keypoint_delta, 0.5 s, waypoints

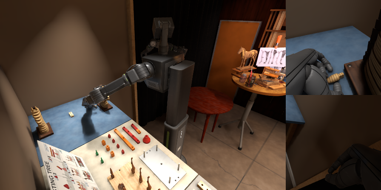R 2 470 1538, 0 100 0, -94 0 33, 0, tips 13 32 104, 14 47 105, 5 36 62, -8 34 55, -18 33 50. L -463 791 1139, 37 84 38, 72 0 -70, 16, tips 14 -19 91, 14 -59 91, 5 -37 63, -8 -34 56, -17 -33 50. Base. Camera 789, -1 51 86, 100 2 0

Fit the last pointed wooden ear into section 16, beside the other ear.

R500500500t500500501i500500500m500500500r500500500l500500500 L500500500495500505505500495t500495500i500505500m500500500r500499500l500500499 B500500500
